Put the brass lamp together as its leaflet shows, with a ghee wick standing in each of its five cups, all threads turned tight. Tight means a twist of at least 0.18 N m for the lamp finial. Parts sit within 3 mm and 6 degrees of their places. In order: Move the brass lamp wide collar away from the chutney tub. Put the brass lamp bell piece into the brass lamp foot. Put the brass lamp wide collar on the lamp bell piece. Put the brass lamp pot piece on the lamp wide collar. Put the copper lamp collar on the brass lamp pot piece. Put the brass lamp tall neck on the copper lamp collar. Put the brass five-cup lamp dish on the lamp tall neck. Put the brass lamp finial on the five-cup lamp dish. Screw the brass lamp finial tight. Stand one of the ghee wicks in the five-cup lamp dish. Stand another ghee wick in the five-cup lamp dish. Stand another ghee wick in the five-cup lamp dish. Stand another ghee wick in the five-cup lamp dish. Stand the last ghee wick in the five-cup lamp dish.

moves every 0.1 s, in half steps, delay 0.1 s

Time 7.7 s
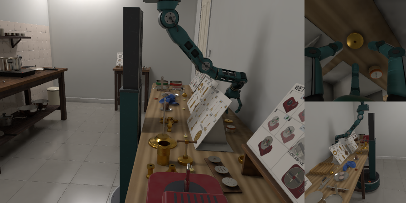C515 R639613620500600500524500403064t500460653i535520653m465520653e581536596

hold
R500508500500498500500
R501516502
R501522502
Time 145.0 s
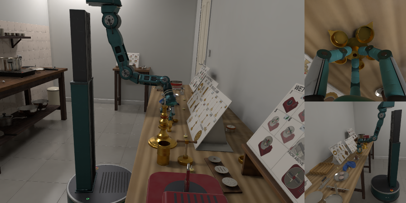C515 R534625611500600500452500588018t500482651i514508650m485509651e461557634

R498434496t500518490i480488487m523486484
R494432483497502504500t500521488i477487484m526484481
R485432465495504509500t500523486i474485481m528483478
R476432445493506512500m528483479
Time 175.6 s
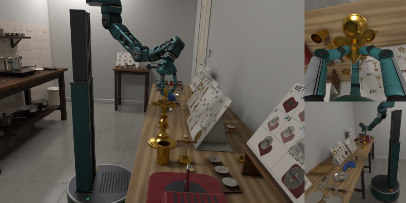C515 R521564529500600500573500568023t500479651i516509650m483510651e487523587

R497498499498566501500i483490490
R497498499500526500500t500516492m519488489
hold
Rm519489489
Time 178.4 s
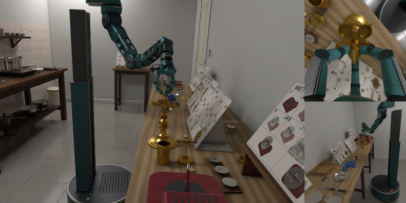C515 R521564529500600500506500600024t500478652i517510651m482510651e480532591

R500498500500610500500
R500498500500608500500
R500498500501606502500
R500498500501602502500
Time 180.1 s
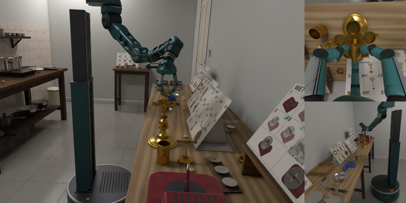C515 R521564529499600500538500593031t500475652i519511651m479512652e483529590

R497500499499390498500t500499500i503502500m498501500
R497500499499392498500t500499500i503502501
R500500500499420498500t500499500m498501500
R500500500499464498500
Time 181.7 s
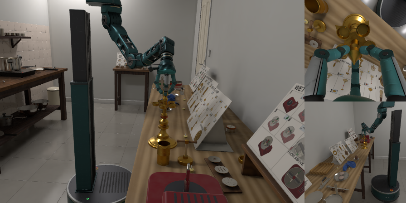C515 R521564529500600500510500600025t500478652i516509651m482510651e480532591

R500498500501608502500t500516493i483490491m517490491
R500498500498604501500t500515494i485491492m516491492
R500498500498598501500t500513494i486492493m514492493
R499498498500566500500i487492493
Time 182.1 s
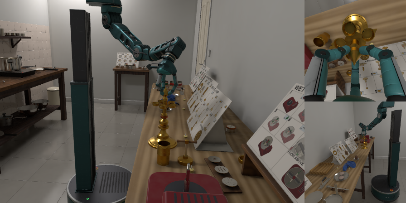C515 R521564529500600499585501553024t500479652i516509651m482510651e490514584

R497498499500526500500t500512495i488493494m513493494
Rt500511495m512493494
Ri489494494
Rt500509496i490495495m510494495
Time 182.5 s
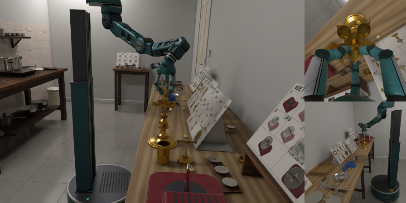C515 R521564529499600499594501535024t500479652i516509651m482510651e491510582

R497498499502494499500t500504498i496498498m504497498
R497498499502486499500t500499500i501500500m499500500
R497500499500454500500t500499500
R500500500499414498500t500498500i501501500m499501500
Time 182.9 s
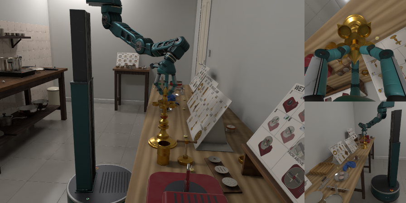C515 R521564529499600500587501549027t500478652i518510652m480511652e490514584

R501500502500394500500t500497500i501501500m498501500
R498500501498390501500t500497500i502501500m497502500
R498502501499390498500m498501500
R498502501500392500500t500498500i503502500
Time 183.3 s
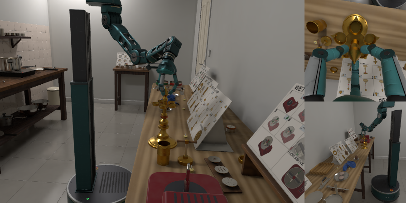C515 R521564529500600500524500597033t500474652i520511652m478513652e482530590

R498500501500392500500i503502500m499501500
R497500499499394498500
R499500498499428498500i502501501m499501501
R499500498499472498500
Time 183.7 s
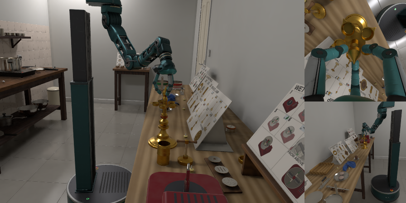C515 R521564529500600499454501589036t500473652i523513652m477513652e475536591

R500500500
R501500502500500500500
Rt500501500i498499500m502499500
R500500500500502500500t500504500i495497500m505497500
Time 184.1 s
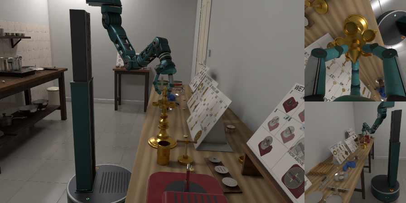C515 R521564529500600499452501588037t500473652i523513653m477513653e474536591

R498500501500506500500
R500500500500508500500t500504500m504498500
R501502502500510500500t500502500i497498499m503498499
R501500502501540502500t500506498i491495496m509495496
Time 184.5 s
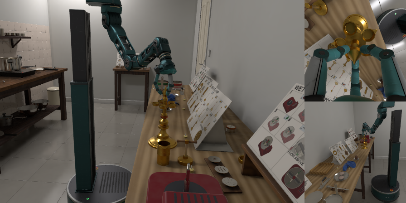C515 R521564529500600499457501590028t500477652i519511653m481511653e475536591

R498500501503582501500t500509496i488493494m512493494
R500500500500604500500
R500500500498610501500t500511496i489494495m512493494
R500500500500610500500t500511496i488493495m513492494
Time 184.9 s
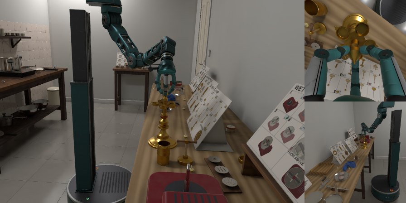C515 R521564529500600500526500596024t500478652i517510652m483510652e482530590

R500500500500608500500i488493494
R500500500501606502500i489493494m512492494
R499500498501602502500t500510496i490494495m511493494
R497500499500574500500t500509496i491494495m510493495
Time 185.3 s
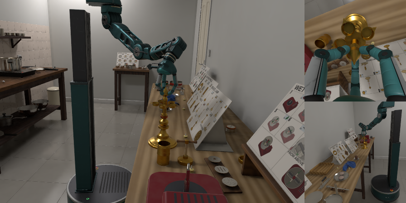C515 R521564529500600500588500548024t500478652i517510652m483510652e490514583

R496500500500532500500t500508497i492495496m509494496
Ri492495496m509494496
R496500500500500500500m509494496
Ri492495497m509494496
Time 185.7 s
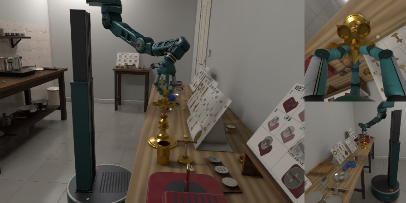C515 R521564529499600500594501535024t500478652i517510652m482510652e491510582

Rt500507497i493495497m508494496
R496500502500494500500t500503499i497498499m504497499
R496500502500488500500t500499500i500500499m501500500
R498500501500462500500i501500500m499500500
R498502501502422499500t500498500i501501500m499501500
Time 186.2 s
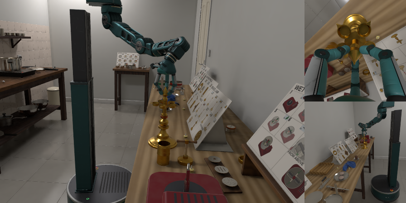C515 R521564529499600500593501538026t500478652i517510652m481511653e491511582

R498502501502396499500t500498500i502501500m498501499
R498500501498390501500t500497500i503502500m498501499
R500500500497390499500m497501499
R500500500499390498500i503502500
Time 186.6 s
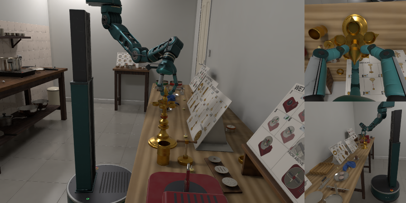C515 R521564529499600500538500593032t500475652i520512652m479512652e482529590

R498500501500390500500t500499500
R497500499500392500500i502501500
R499500498499420498500t500499500
R499500498499464498500
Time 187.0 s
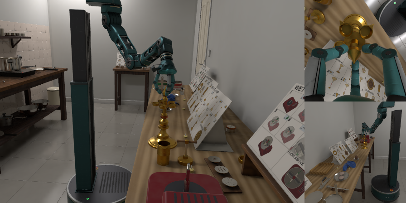C515 R521564529499600499460500592036t500473652i523513652m477513652e475535591

hold
hold
R501500502500504500500t500503500i498499500m502499500
R501500502500506500500t500505500i496498500m503498500
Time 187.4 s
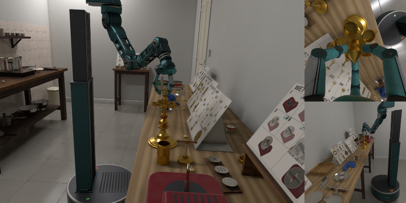C515 R521564529500600499452501588037t500473652i523513652m477513652e474536591

R500500500500508500500
R498500501500514500500t500504500i496498500m503498500
R498500501502550499500t500502499i497498499m502499499
R501500502502588499500t500508496i491495495m509495495
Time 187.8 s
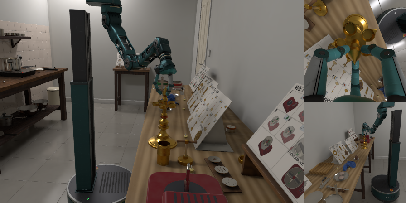C515 R521564529500600499463501593028t500477653i519511652m480511652e476535591

R501500502501606502500t500512495i487492493m514492493
R501500502499610503500t500513494i486492492m515491492
R500498500499610503500t500516492i482490489m519489490
R500498500500608500500t500516492
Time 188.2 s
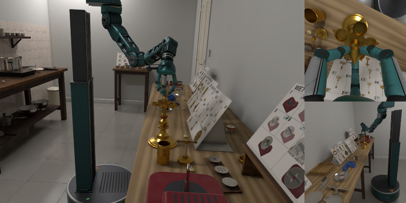C515 R521565529500600500540500592024t500479652i516510651m482510650e485526589

R500498500500604500500t500516492
R500498500500598500500t500517492i481489489m520489489
R497498499501566502500
R498498501501526502500
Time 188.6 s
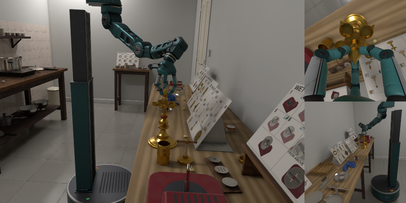C515 R521565529500600500592500540023t500479651i516509650m482510651e491510582

hold
hold
R498498501500492500500t500514494i484491491m517490491
R498498501500480500500t500506498i493496497m507496497
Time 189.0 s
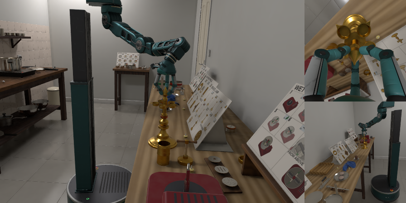C515 R521565529499600500594501535023t500479651i516509650m482510651e491510582

R498498501499446498500t500499500i501500500m500500501
R498498501499410498500m499501500
R498500501500394500500t500499500i501501500m499501500
R498500501498390501500t500498499i501501499m498501499
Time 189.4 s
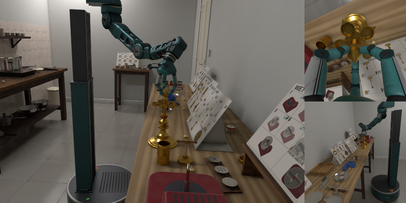C515 R521564529500600500566500575027t500477652i518510651m481511652e486524588

R498500501498390501500
R500502500500390500500
R500502500500392500500i501501500
R497500499499398498500t500500501i502501501
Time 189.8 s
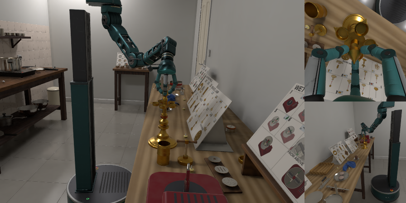C515 R521564529499600500499500600030t500475651i519511650m479512651e479533591

R497498499499436498500
Rm500500501
R500502500500498500500t500499500i502501501m499501501
Rt500498500i503501501m498501501
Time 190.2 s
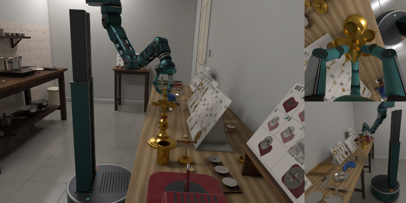C515 R521564529500600499452501588032t500475652i520512651m479512651e474536591

Rt500502500i500500501m500500501
R498500501500502500500t500504501i497499501m502499501
R498498501500506500500m503498501
R500498500500508500500t500503500i497498500m504498500
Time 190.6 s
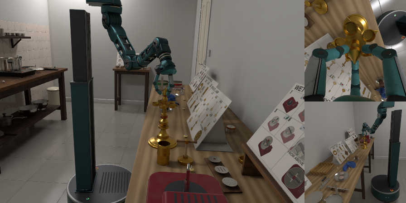C515 R521565529500600499453501588031t500477653i520512652m479512652e474536591

R501500502502514499500t500504497i495497497m505497497
R501502502502550499500t500507496i492495495m508495495
R498500501501588502500t500505497i495497497m505497497
R501498502501606502500t500508497i492495496m508495496
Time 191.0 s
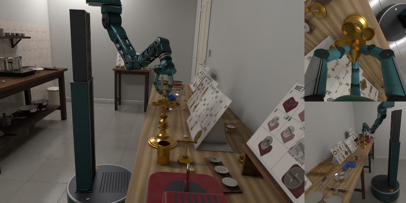C515 R521565529501600500479500598025t500478652i517510651m482510651e478534591

R501498502498610501500t500514494i485491492m516491492
R500498500498610501500t500519491i479488487m522487487
R500498500500608500500
R500498500501604502500i481489488m520488487
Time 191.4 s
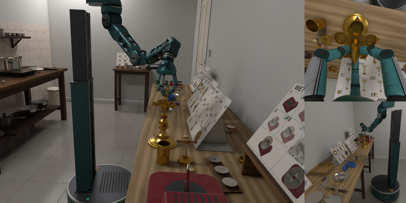C515 R521565529500600500558500581023t500479651i516509650m483510651e487523587

R500498500501598502500t500516492i482489489m519488489
R498498501500566500500m519489489
R498498501500526500500i483489490
hold
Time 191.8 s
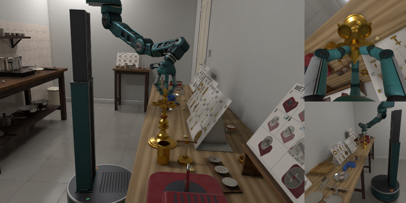C515 R521565529499600500593501536023t500479651i516509650m483510651e491510582

hold
R498498501500494500500t500513494i485491492m516490491
R498498501500482500500t500506498i494496497m507496497
R498498501500446500500t500499500i501500500m499500500
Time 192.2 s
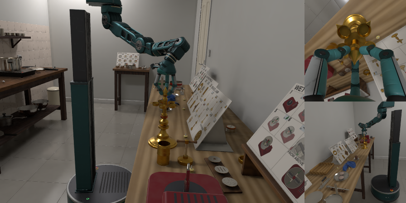C515 R521565529499600500593501538024t500479651i517510651m482510651e491511582

R498498501500408500500t500499500
R498498501500392500500t500498500i501501500m499501500
R498500501500390500500t500498500i501501500m499501500
R498502501500392500500
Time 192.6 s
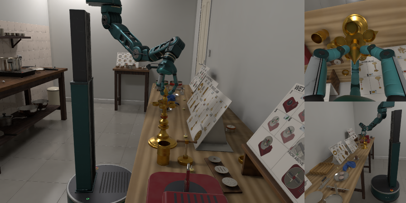C515 R521564529499600500548500587028t500476652i518511651m481511651e484527589

R498502501499392498500
R498500501499390498500i502501500m499501500
R497500499500398500500t500499500i503501500m498501500
R499500498500438500500
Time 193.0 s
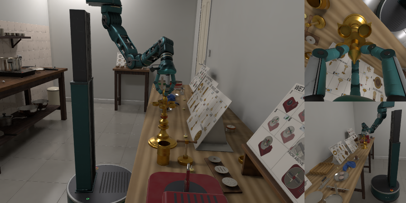C515 R521564529500600499469500595031t500475652i520511651m479512651e475535591

R500500500499478498500t500498501i502501501m498501501
Ri502501501
Ri502501501m498501501
Rt500503500i499499501m501499501
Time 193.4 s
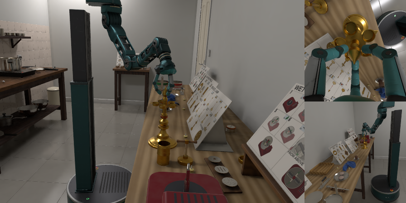C515 R521564529500600499452501588036t500473653i522513652m477513652e474536591

R500500500500504500500t500506499i497498500m504498500
R500500500500506500500t500506500i496498500
R500500500500508500500t500503499i497498498m504498498
R498500501501514502500t500508496i489494495m511494495
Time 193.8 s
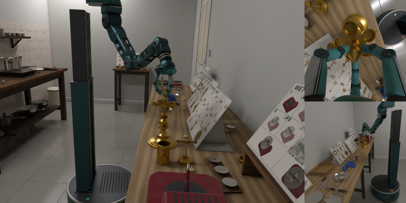C515 R521564529501600499455501589029t500478653i520511652m480511652e475536591

R499500503501550502500t500510495i488493494m512493494
R499500503500588500500t500512494i486492493m514492492
R498498501500606500500t500515493i484490491m517490490
R498498501500610500500t500516493i483490491m518490490
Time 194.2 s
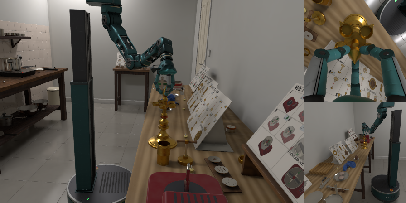C515 R521565529500600500499500600024t500479651i517510651m483510651e480532591

R498498501500610500500i483490490
R498498501501610502500m518489490
R498498501501606502500
R498498501500598500500
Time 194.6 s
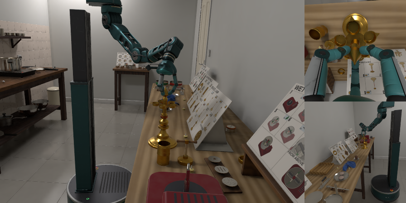C515 R521565529500600500573500568023t500479651i517510651m483510651e489518585

R498498501500564500500t500515493i484490491m517489490
R498498501501526502500
Rt500514493i484490491m516490490
hold
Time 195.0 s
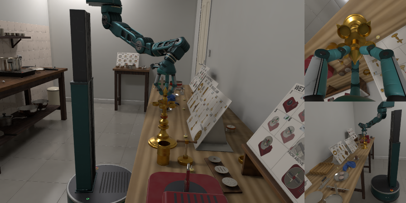C515 R521565529499600500594501535024t500479651i517510651m483510651e491509582

Rt500512495i487492493m514491493
R496498502499494498500t500505498i494496497m506496497
R496498502499486498500t500499500i501500500m500500501
R498498501500452500500t500499500m499500500
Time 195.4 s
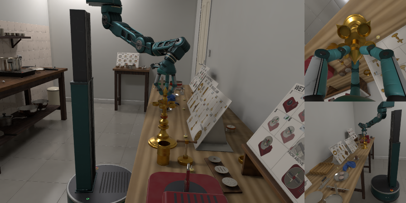C515 R521565529499600500593501537025t500479652i517510651m482510651e491511582

R498500501500412500500t500498500i501501500m499501500
R499500503500394500500t500498500i501501500m499501499
R499500503500390500500t500498500i502501500m499501499
R500500500499390498500
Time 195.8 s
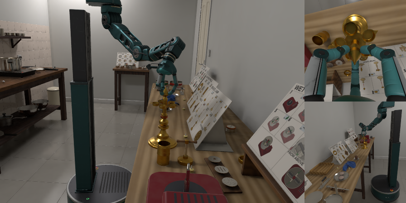C515 R521564529499600500553500585029t500476652i519511651m480512651e484527589

R499500498499390498500
R499500498500390500500
R497500499499394498500t500499500i501501500m499501501
R498500501499430498500t500498500i502501501m498501501
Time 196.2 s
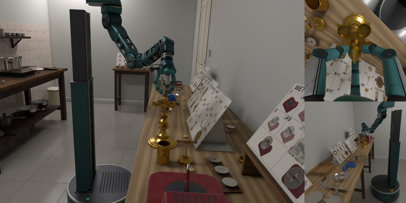C515 R521564529499600500472500596031t500475652i520512651m479512651e476535591

R500500500499472498500i503501501m498501501
Rm498501501
Rt500499501
Rt500500501i500500501m500500501
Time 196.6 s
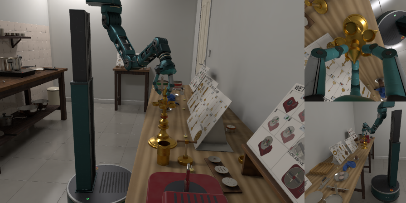C515 R521564529500600499452501588036t500473652i523513652m477513652e474536590

R498500501500504500500t500504500i497498500m504498500
R498500501500506500500t500505500i496498500
R500500500500506500500t500503500i498499500m502499500
R500500500500510500500t500505498i493496497m507496497
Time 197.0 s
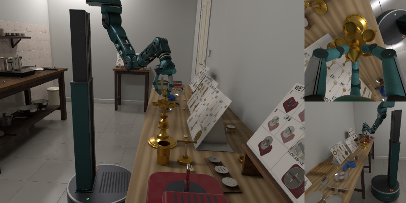C515 R521564529501600499454501589030t500476653i520512652m480512652e474536591

R501500502501542502500t500512495i485492493m515491493
R501500502501582502500t500513494i484491492m516491491
R500500500500604500500i487492493
R500498500500610500500t500513494i486492493m515491492
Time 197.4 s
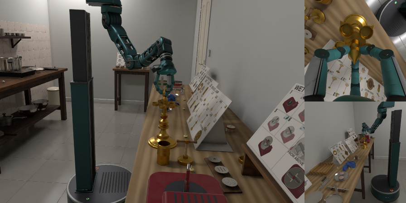C515 R521565529500600500495500600024t500478652i516509651m483510651e480532591

R500498500500610500500
R500498500498608501500i486492492m515491491
R500498500499606503500t500513494
R500498500501602502500
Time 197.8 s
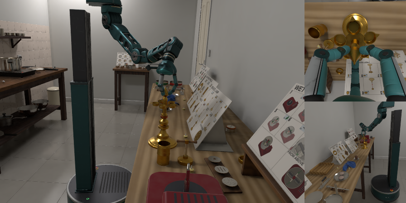C515 R521565529500600499570501571024t500478652i516509651m483510651e488519586

R497498499500574500500
R496498500500532500500t500514494i486491492m516490491
Ri485491492m516490491
Rm516490491
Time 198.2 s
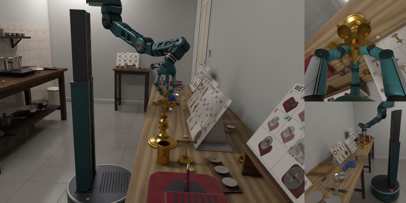C515 R521565529499600500594501535024t500479652i516509651m483510651e491510582

Rt500513494i486491492m515490491
R496498502500496500500t500506497i493496496m508495496
R496498502500490500500t500499500i499500500m501500500
R498498501499460498500i501500500m499500500
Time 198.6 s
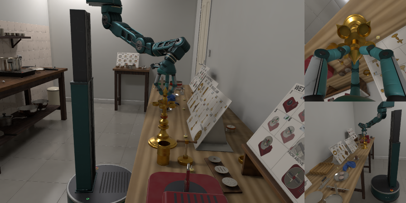C515 R521565529499600500593501537025t500478652i517510651m482510651e491510582

R498498501501420497500t500498500i501501500m499501500
R498500501500396500500t500498500i501501500m498501500
R498502501498390501500t500498500i502501500
R498502501500390500500
